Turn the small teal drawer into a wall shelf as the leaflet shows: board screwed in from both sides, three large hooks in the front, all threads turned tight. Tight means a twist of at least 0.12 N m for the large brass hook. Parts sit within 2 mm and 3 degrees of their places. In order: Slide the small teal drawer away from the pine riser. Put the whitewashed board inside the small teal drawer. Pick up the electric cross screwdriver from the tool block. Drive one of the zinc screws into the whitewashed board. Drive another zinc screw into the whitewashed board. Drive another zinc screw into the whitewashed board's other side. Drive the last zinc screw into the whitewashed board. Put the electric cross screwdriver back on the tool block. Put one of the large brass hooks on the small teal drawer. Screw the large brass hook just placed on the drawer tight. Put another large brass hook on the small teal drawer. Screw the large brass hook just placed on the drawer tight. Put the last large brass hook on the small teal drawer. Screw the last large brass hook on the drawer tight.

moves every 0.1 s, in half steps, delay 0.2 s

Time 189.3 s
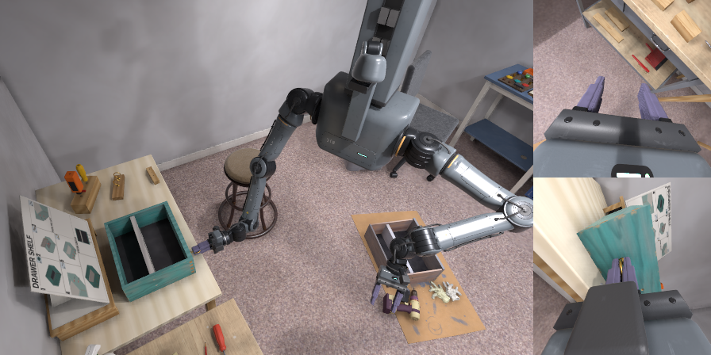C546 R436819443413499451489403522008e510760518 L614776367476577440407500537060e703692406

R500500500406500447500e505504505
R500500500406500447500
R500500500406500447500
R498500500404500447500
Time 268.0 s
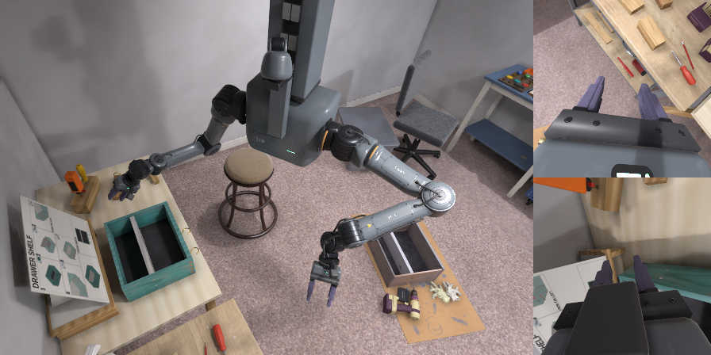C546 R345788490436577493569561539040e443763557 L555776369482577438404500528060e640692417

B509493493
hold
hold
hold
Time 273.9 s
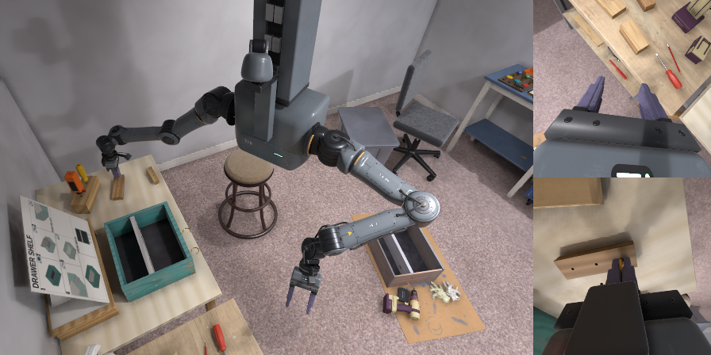C546 R322820555499600500480499598007e404745553 L541776364480577439405500532060e627692408

R493424504505500530500
R491424504508502545500
R489426505508502556500
R486428503509500557500
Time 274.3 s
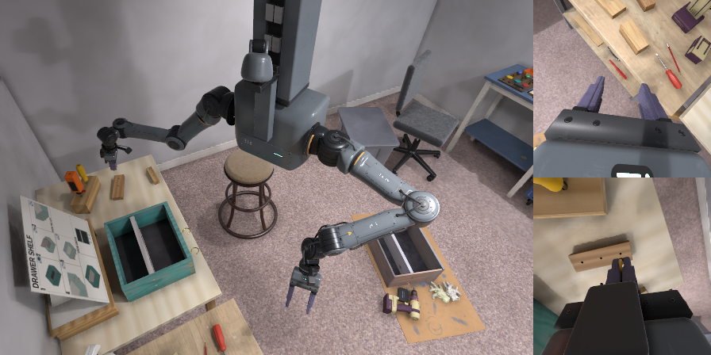C546 R320804555476597504482491598007e415754553 L540776364480577439405500532060e627692408

R486432501508498554500
R491448496505498542500
R495468497502498528500
R496484499502498516500
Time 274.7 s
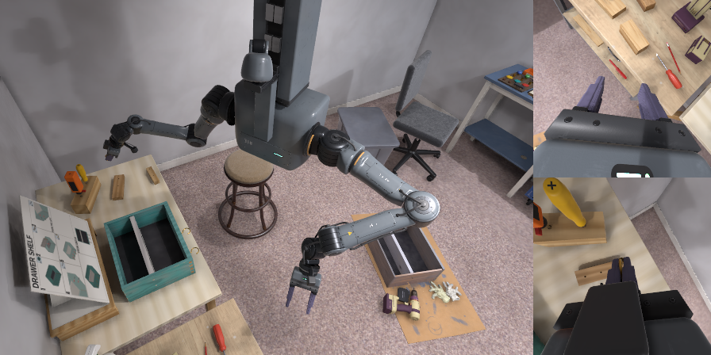C546 R318791556444582510487480597007e430758565 L541776364480577439405500532060e627692408

hold
hold
R500500498
B499501500
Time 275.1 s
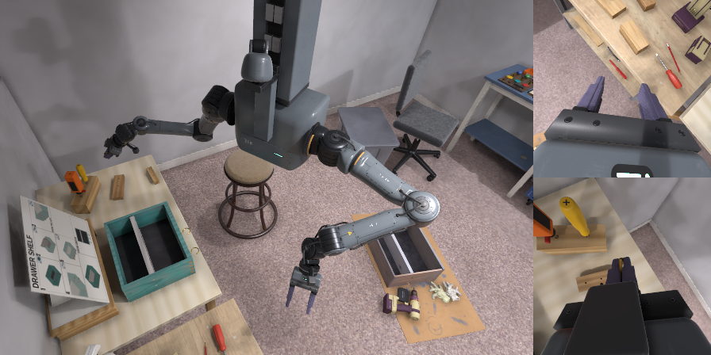C546 R317788556436576510488478597007e436756573 L541776364480577439405500532060e627692408

B495504499
B488511497
B479518495
B471525493
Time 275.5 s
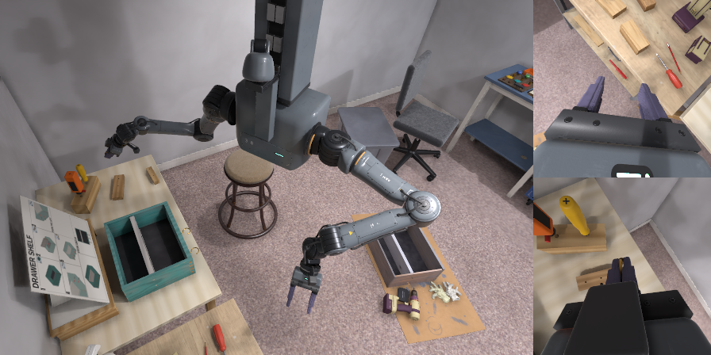C546 R319788556436576510489478597007e437756573 L542776365479577439405500532060e628692409

B465531492
B460537491
B456540490
B453542489
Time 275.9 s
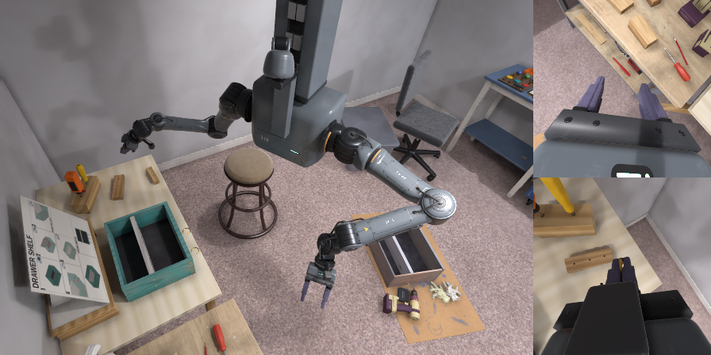C546 R337788567437576512491478597007e454756580 L556776370478577440406500534060e641692411

B453542488
B454541488
B456539489
B460536491
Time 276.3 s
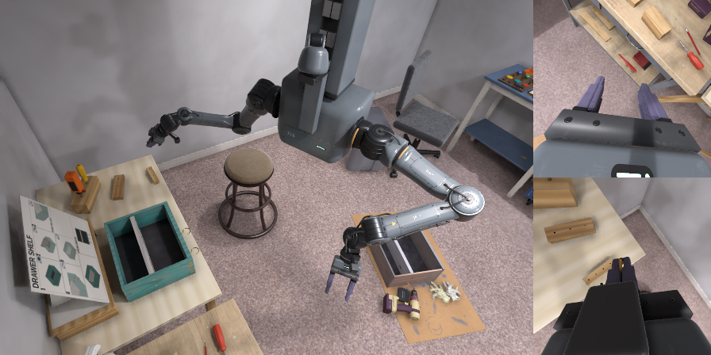C546 R370788583437576514495478597007e490756593 L581776378476577441407500538060e670692416

B465531492
B472525493
B479518495
B487511497
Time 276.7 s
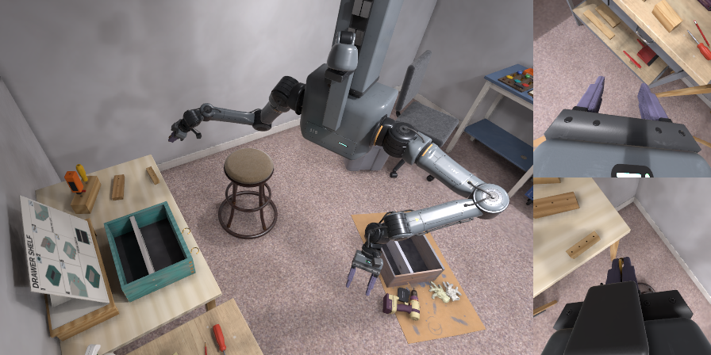C546 R391788593437576516497478597007e509756599 L597776382474577441408500540060e685692418

hold
hold
hold
hold
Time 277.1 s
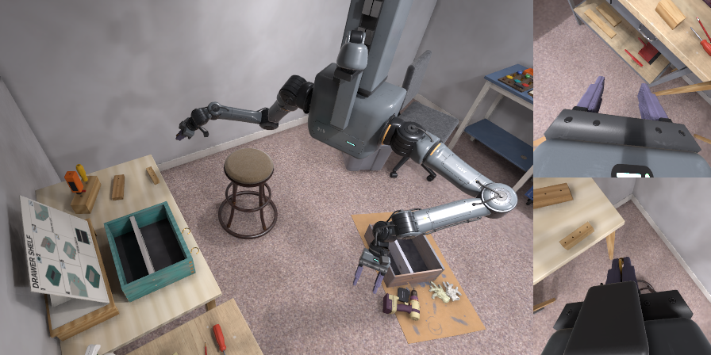C546 R397788595437576516498478597007e517756601 L601776384474577441409500541060e692692419

hold
hold
R502504489506488501500
R503508477516476500500
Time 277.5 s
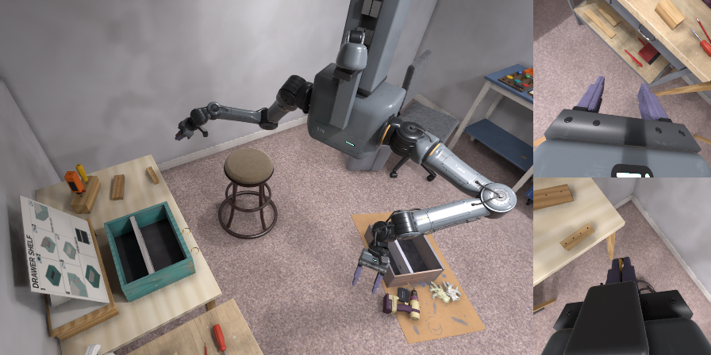C546 R397788595437576516498478597007e517756601 L601776384474577441409500541060e692692419

R506510464527460502500
R509514449538444504500
R511518440546434506500
R512520436549432508500
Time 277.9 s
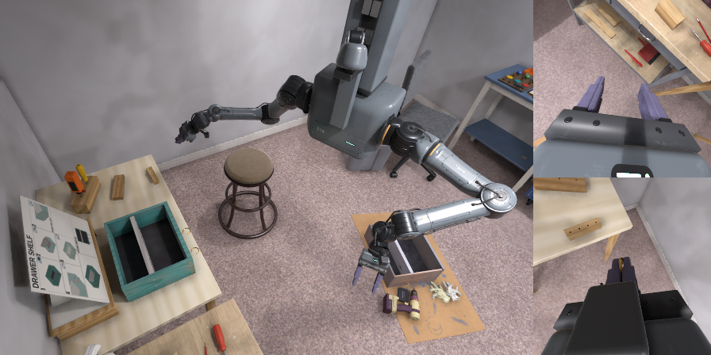C546 R398790589433573513475462589007e518752608 L601776384474577441409500541060e692692419

R512520436551432509500
R512520434554434511500
R512520436554436513500
R514520435557438516500
